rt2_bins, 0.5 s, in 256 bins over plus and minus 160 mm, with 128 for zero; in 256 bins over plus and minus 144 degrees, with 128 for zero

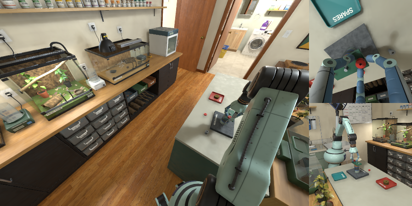R 256 -522 147, 0 0 -100, 45 89 0, 34, tips 0 -25 147, 21 12 146, -22 13 147. Base. Camera 47 176 739, 66 -29 -69, -41 -91 0

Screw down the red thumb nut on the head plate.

0 128 128 128 128 128 157 218 128 135 128 124 126 129 133 125 128 128 128 128
